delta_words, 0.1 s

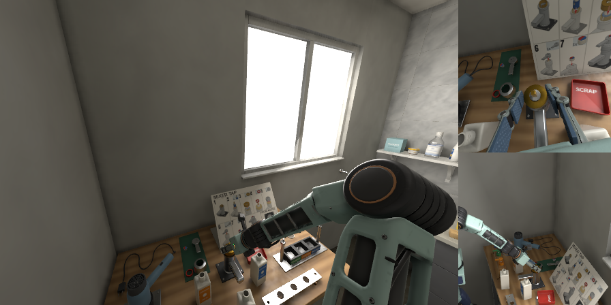R 4 590 559, -36 76 54, 84 1 55, 52. Base. Camera 727, 0 26 97, 100 0 0

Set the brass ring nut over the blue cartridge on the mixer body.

R right 2 tipaway 0 open 15 B500500500
